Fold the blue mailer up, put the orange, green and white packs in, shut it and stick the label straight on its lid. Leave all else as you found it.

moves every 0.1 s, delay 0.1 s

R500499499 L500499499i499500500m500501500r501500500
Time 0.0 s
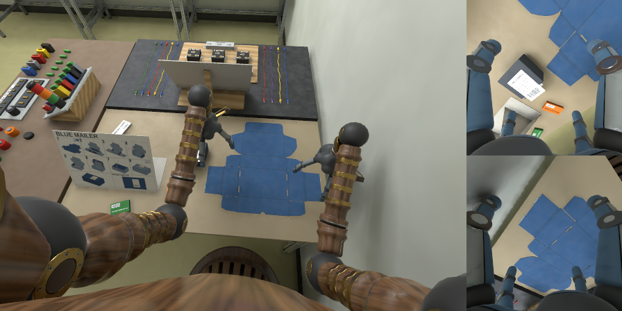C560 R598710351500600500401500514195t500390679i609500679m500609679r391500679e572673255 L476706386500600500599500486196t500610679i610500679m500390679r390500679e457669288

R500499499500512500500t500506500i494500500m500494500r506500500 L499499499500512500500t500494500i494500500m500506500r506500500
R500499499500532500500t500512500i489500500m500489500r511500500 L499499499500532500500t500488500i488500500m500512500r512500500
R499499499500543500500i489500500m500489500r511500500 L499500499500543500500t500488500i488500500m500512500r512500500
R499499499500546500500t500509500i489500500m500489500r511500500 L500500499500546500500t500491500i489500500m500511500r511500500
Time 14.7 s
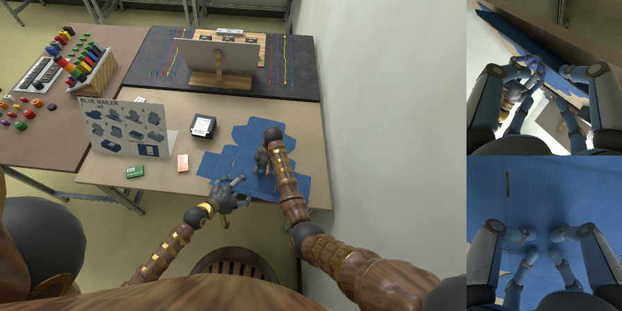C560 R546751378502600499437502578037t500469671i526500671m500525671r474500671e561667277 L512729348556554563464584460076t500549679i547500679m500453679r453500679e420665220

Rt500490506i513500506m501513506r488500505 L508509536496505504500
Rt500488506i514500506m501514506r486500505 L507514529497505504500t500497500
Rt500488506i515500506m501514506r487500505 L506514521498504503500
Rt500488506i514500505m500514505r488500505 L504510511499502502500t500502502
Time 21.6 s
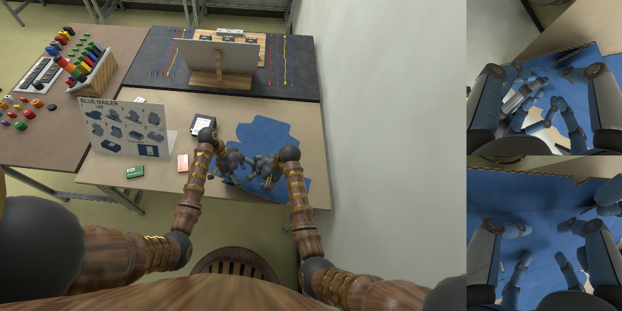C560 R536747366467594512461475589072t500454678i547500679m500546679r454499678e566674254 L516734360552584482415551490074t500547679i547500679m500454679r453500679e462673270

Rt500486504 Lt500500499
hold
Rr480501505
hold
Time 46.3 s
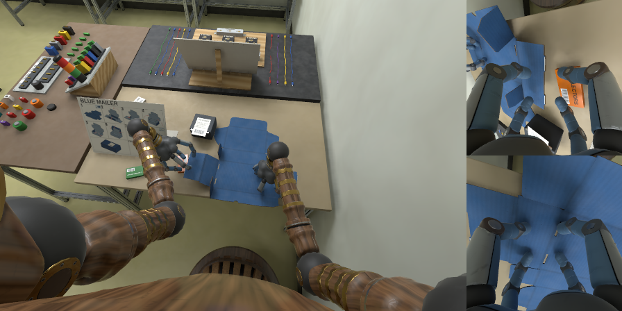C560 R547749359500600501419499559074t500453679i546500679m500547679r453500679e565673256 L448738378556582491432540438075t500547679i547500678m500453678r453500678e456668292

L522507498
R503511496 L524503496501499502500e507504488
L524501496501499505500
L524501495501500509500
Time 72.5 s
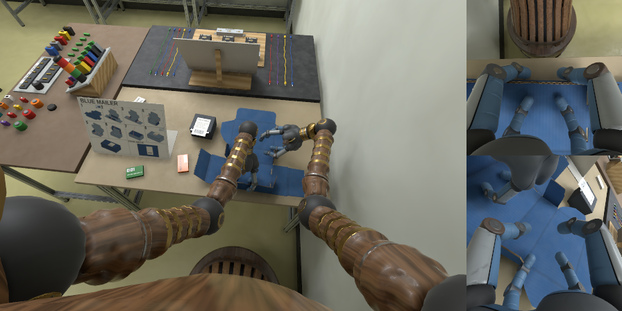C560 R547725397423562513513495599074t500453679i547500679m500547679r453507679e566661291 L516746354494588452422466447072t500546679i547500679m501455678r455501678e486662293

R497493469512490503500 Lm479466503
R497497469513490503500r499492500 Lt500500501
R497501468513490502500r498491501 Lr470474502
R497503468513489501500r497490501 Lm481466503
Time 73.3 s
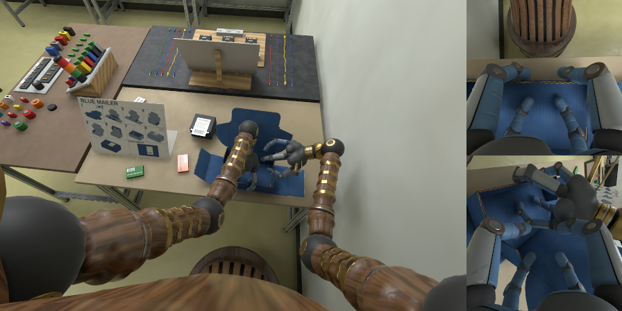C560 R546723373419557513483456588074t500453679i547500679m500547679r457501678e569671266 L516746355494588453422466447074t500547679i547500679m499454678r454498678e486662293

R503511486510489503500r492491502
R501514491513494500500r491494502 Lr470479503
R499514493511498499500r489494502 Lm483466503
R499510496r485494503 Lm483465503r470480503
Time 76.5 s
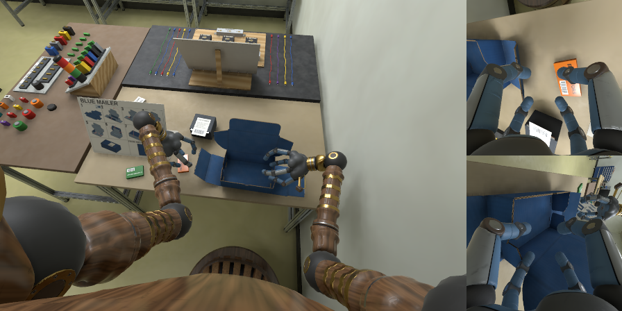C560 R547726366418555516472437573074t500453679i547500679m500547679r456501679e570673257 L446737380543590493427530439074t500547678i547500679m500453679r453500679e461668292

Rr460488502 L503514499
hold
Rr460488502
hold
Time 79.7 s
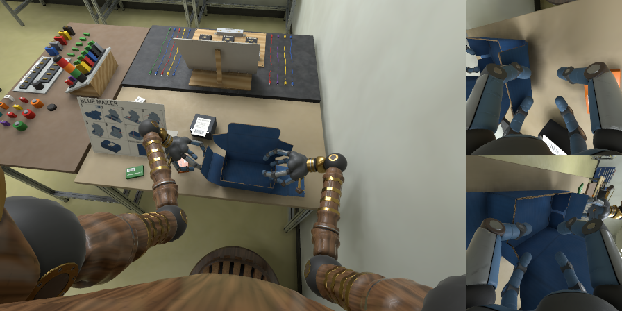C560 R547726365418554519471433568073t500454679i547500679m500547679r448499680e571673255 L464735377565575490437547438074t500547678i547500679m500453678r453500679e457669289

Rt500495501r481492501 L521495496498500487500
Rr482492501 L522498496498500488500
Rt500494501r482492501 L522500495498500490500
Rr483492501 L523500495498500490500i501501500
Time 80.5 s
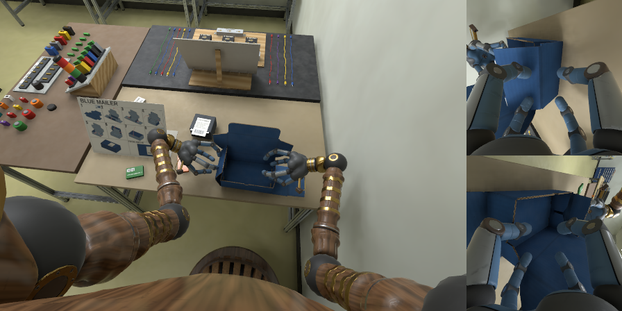C560 R547726365418554518471433569073t500454678i547500679m500547679r450499680e570673255 L483733375582555488451559436074t500547678i547500679m500453678r453500679e459669288

Rr486493502 L517496496502500512500
Rr487493502 L517496496503500517500
Rt500493502r488493502 L518498496503500518500
L518501497503500518500m500499501
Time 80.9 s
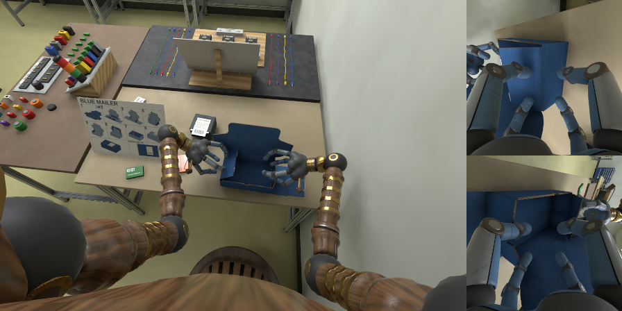C560 R547726366418554518471433569073t500454678i547500679m500547679r450499680e570673256 L491732374565575490437546438073t500547678i547500679m500454678r453500679e459672278

Rt500492502r489494502 L517505497503500518500
L514509497503499515500
Rr490494501 L507511497504497511500
Rt500492502r490494501 L501510498506494504500
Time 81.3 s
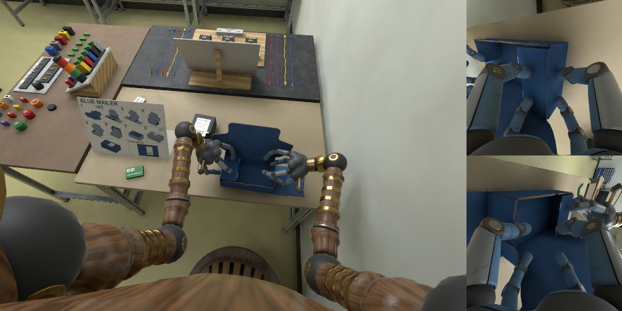C560 R547726366418554518471433569074t500454678i547500679m500547679r451499679e570673256 L495736373549587496431536438075t500547678i548500679m500452679r453500679e457673272

R498508497r491494501 L496505499508490496500i499500500
L494502499509488491500
L493501499510487490500
Rt500491502r491494502 L494501500511487490500i498501500
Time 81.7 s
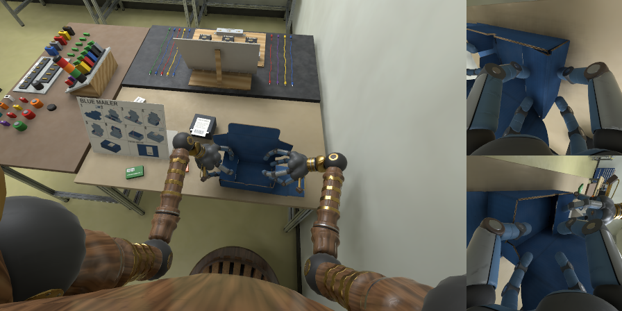C560 R547726366418554518471433569073t500454679i547500679m500547679r451499679e570673256 L493737373557581517447551432075t500547678i549499679m500452679r453500679e444674260

Rr491495502 L495501500511487489500t500501501
Rr492495502 L495501500510487489500i497501500
L496501501510486489500
L497500502511486489500i496502499
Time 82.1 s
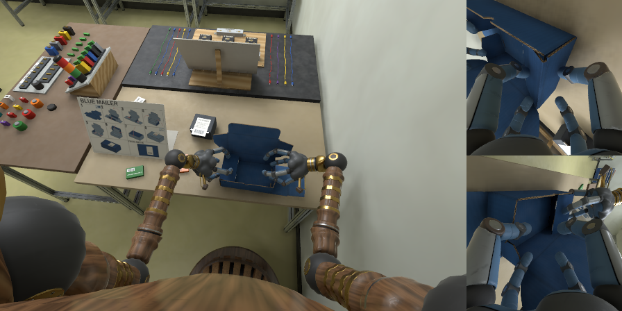C560 R547726366418554518471434569074t500454679i547500679m500547679r452499679e570673256 L491737375562570536466565432077t500549679i549499680m500452679r453500679e431673247

Rr492495501 L498500502511487489500t500498500i496502499
Rt500490503r493495501 L499500502509490492500i495502499
L500500501505494496500
Lt500498499
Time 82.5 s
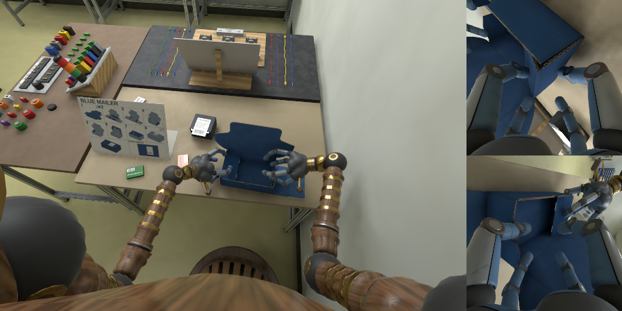C560 R547727366418554518471434569074t500453679i547500679m500547679r452499679e571673257 L490737376562558552482576437076t500548680i548500679m500452679r453500679e426671240

Rt500491502 Li495502499
R499507497500501502500
Rt500491501r493496501 Lt500497499i495502498
R498507496
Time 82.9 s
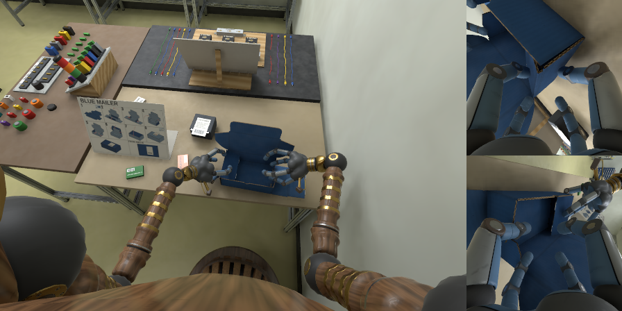C560 R547727366418554518471433569074t500453680i547500679m500547679r453500679e570673256 L490737376562558553482576437076t500548679i547500679m500452679r453500679e426671240

hold
hold
hold
R499506496498500502500 L505502504500502499500
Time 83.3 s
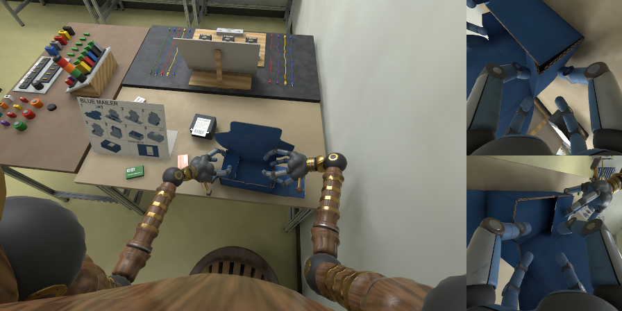C560 R547727366418554518471433569074t500453679i547500679m500547679r453500679e570673256 L490737376562558553482576437076t500548679i546500678m500452679r453500679e426671239

R499506497 L507505507500503500500t500497499
L506509505500502500500
Rr494495501 L504511502500501501500i498502500
L502511501501500505500t500501501
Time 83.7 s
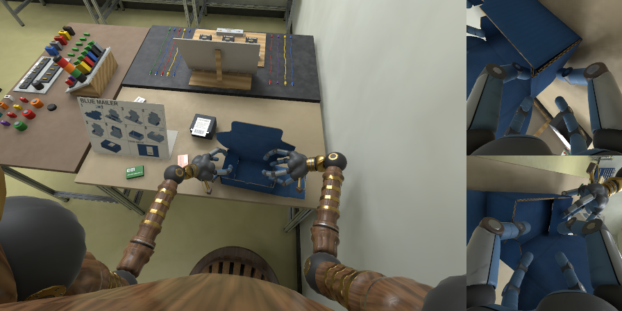C560 R547727366418555518471434570076t500451679i547500679m500547679r452500679e570673257 L491740378563559551479576439076t500544678i546500678m502449679r453500679e429672243

Rt500493501 L500510500502499510500t500502501i498502500m499503499
Rr495495501 L498509500502500514500t500502501m498506499
L498507501501500517500i498503500m497509499
Rt500494501 L497506501501500519500m496511499
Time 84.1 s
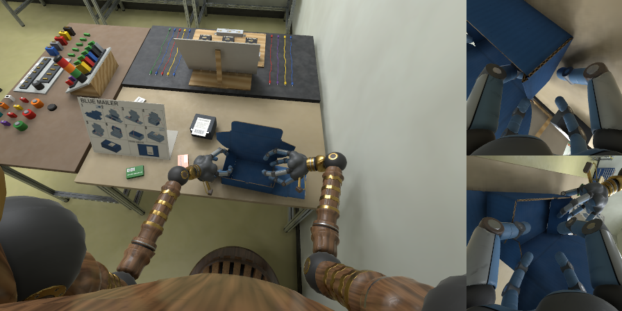C560 R547727366418554518471434570076t500452679i547500679m500547679r452500679e570673258 L490741379550566555465574443082t500546679i547499679m502445679r453500679e428672242

L497507501501500519500t500501500i498504500m496513499
L496505502500500519500i498504500m496515499
Rr496495501 L496503502500499519500m497516499
Rt500494501 L496501502501499519500m498517498
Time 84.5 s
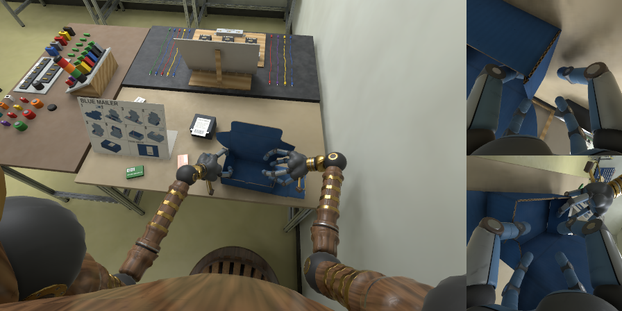C560 R547727366418554518471434570075t500452679i547500679m500547679r452500679e570673258 L489739379536573559450568446080t500547679i549498679m500447680r453500679e429672241

R498506498499500502500t500495502 L495501502502499519500i495506499m498516498
L494501502502498518500m499516497
L493502502503498518500m500515497
Rt500495501 L492502502504498518500i491507498m500515496
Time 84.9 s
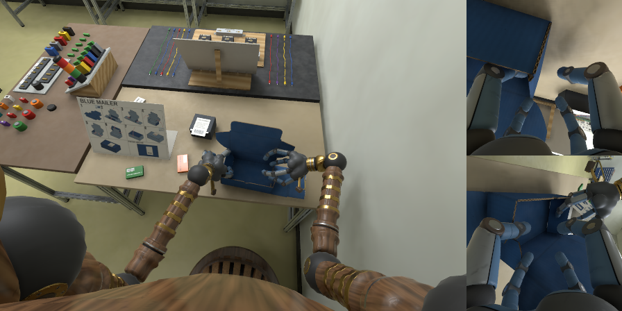C560 R546727366418554517472434570075t500452679i547500679m500547679r453501679e570673257 L488737379518576563435557449075t500547679i551498679m497452680r453500679e431673242

L492503501504498517500
Rr496494501 L492506500501498513500i491507498m503511496
Rt500495501 L492509500498498508500i490508498m503510496
Rr496493501 L491512501495499504500i490509498m504510496
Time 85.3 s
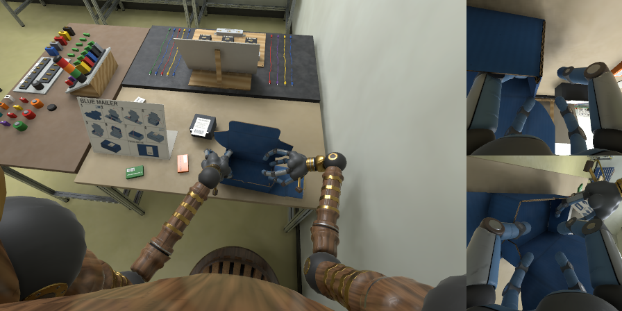C560 R546727366418554517472434570075t500452679i547500679m500547679r453501679e570673257 L488737380506576565428548450073t500547679i549498679m495455678r453500679e433673243

Rt500496501 L490515501494499502500i490510498m506510497
L489518501492499501500i490510498m506510498
Rt500496500r497493500 L488520500491499500500m507510499
Lm508510500
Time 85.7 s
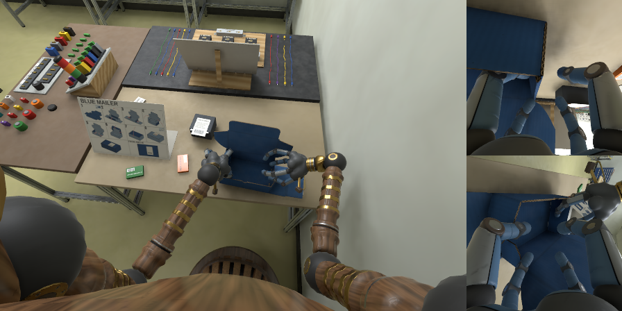C560 R546727367418554517472434570074t500453679i547500679m500547679r453501679e570673258 L488738380510578561430550449076t500547679i545501679m495451677r453500679e434673245

Rr497493500 L489518501493498503500i493508498
Lm510513500
Li497504499m509515500
L492512500493499501500i499503499m508516500
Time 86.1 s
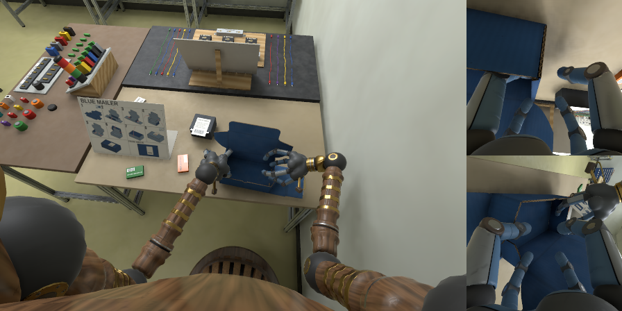C560 R546727366418554517472434570074t500453678i547500679m500547679r453499679e570673258 L488738380511579561431550448078t500547679i543505678m499450678r453500679e434673245

Rt500495502 L493509500491498498500i499502499m508516500
L495506500490498497500i500501499m508517499
L497503500490499496500i500500499m507517497
Rr495495501 L498500500490499497500i500500499m506517496
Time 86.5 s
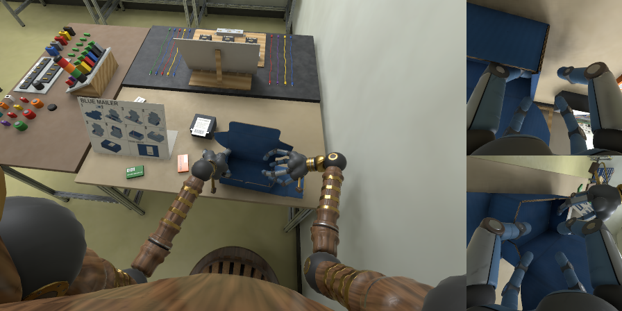C560 R547727366418554517472435570074t500453679i547500679m500547679r454499678e570673257 L488737379518582554436552443076t500547679i543506678m503452681r453500679e435673245

L499496499490499498500i502497500m505517495
Rr494496502 L501493497490499495500i503497501m503516495
L502491497491499493500i502496501m501511496
Rr493496502 L501492499494499495500i501497501m497501499
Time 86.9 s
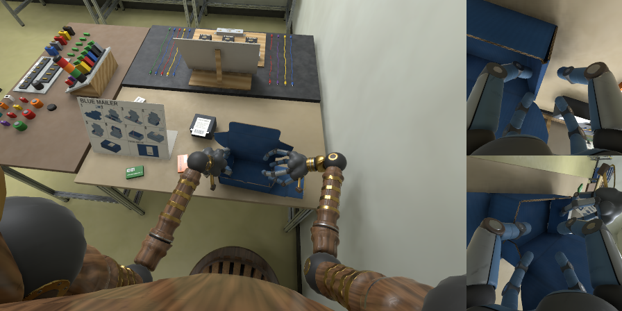C560 R547727365418554517472435570074t500453679i547500679m500547679r454499679e570673256 L489733378524586545442550436060t500547679i547501679m506467676r453500679e437674247

Rt500495501 Li501497500m495489502
Lm495487503
Rr493497501 Lm496488502
Rr492497501
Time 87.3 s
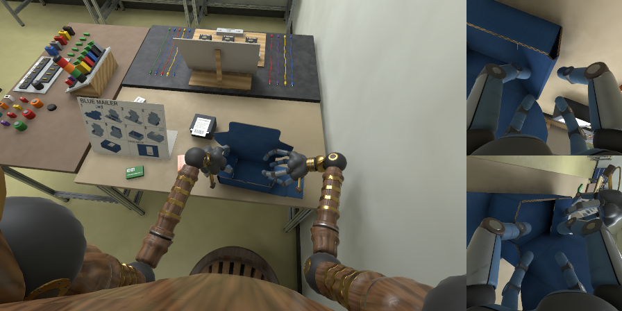C560 R547727365418554517472435570074t500453679i547500679m500547679r454499679e570673256 L489733378525587543442549435071t500547679i547499679m501456678r453500679e438674248

hold
L499501499
hold
Li500501501
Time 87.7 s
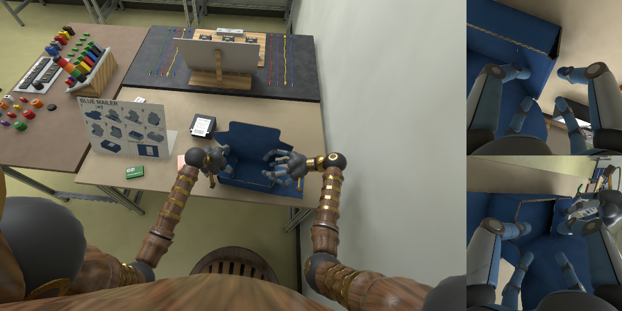C560 R547727365418554517472434570074t500453679i547500679m500547679r454500679e570673256 L489733377525587543442549435074t500547679i547498679m500453679r453500679e438674248

Rr492496502 Li500502501
Rt500494501
Li500503500
R499506498
R499507498r492496502
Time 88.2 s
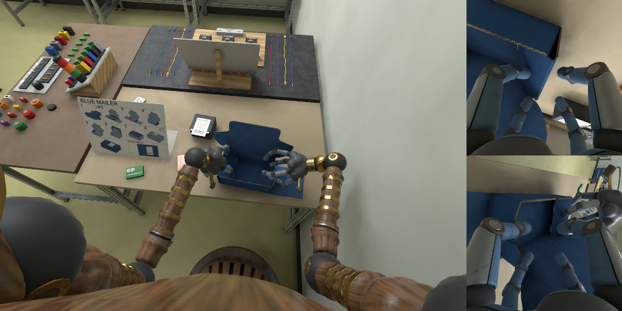C560 R547727366418554517472434570074t500453679i547500679m500547679r454500679e570673256 L489733378525587543442549435074t500547679i547498679m500453679r453500679e438674248

R499509498 L499502501503501500500i499503500
R499510498t500494501 L497505505507502499500i499504500e491499495
R499510498r491495501 L496507506510502502500
R499510499 L495507505513501506500
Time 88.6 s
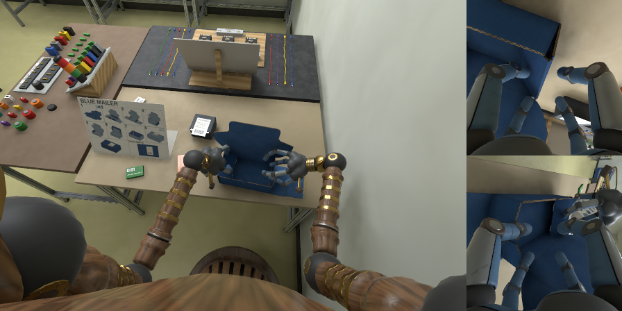C560 R547727366418554517471435570072t500455678i547500679m500547679r454501679e570673257 L488734380526583550440554441074t500547679i551498679m500453679r453500679e436674247

Rt500491502r490494502 L494506504514501510500i495505499
Rr489494502 L494505503513500512500i493507499
Rt500490503 L496501502511500514500i491505498
Rt500489503r488493502 L497499501509499515500i491504498
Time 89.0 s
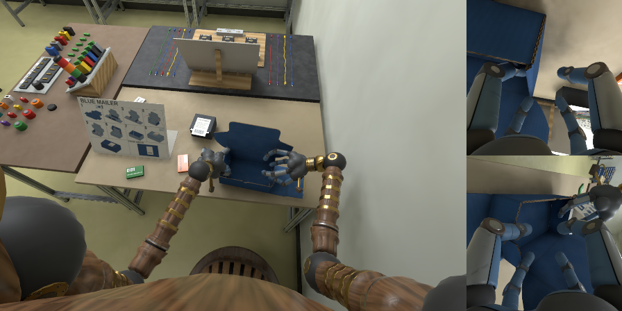C560 R547727366418555517472435571072t500455678i547500679m500547679r455501678e570673257 L486735381512576564430552452074t500547679i552499680m500453679r453500679e433673243

L498499501506499512500i490504498
Rt500489503r487493502 L497500502503499507500i489505498
Rt500489502 Li488506497
Rt500488502 L496501502i487506497
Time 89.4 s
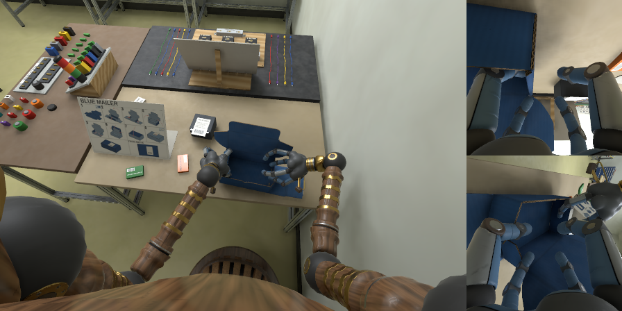C560 R547727366418555517472435571073t500454679i547500679m500547679r455501678e570673258 L486735381506574567426548453074t500547679i552498680m500453679r453500679e433673243

Rr487493502 Li486506497
Rr486492502 L496502502i486507497
L495506503499500502500i485507497
Rt500488503 L495509504497501503500i485507497
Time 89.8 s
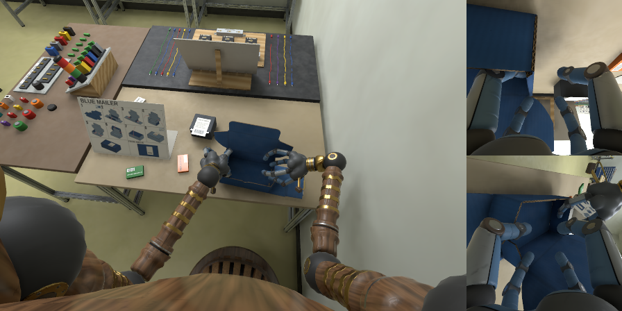C560 R547727366418555517472435571074t500453678i547500679m500547679r454501679e570673258 L486736382505575566426547452075t500547679i548497679m500453679r453500679e434673244

L494511504496501502500i486509497
Rr486492503 L492513503495500500500
L491516503494499499500
L491518503493499499500i491510498m502505501
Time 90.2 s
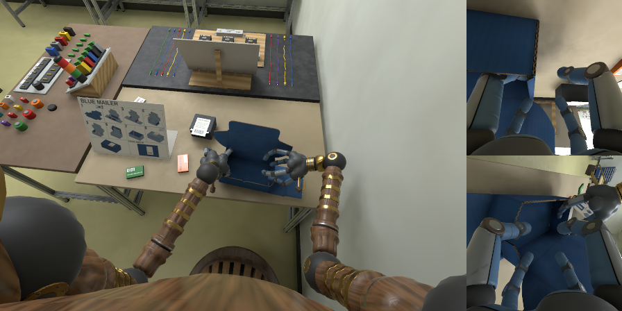C560 R547727367418555517471435570075t500453679i547500679m500547679r452500679e570673258 L486738382509578562427547451081t500547679i543498678m498447678r453500679e435673246

Rr488492502 Li493510498m502508501
Rt500489502 Li495511498m501513499
Li496509499m498510499
Rr489493502 L495501501498499501500i497508499m497508498
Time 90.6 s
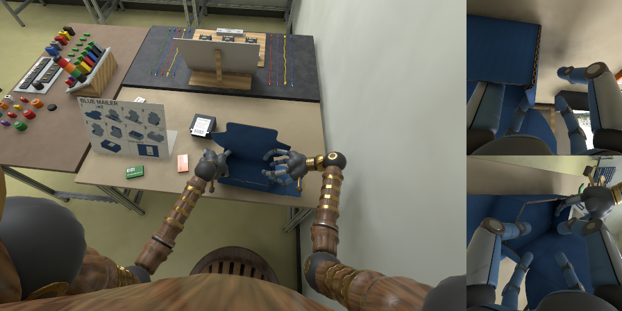C560 R547727366418555517471435571074t500453679i547500679m500547679r452500679e570673257 L486741382509581559427545449077t500547679i543502678m503451680r453500679e436674246

Rr489493501 L495498500496499496500i498507499m496508498
L496495500494499493500i498506499m496508498
Rr490492501 L498493500493499492500i499504499m495507498
L499491500493499493500m493506498
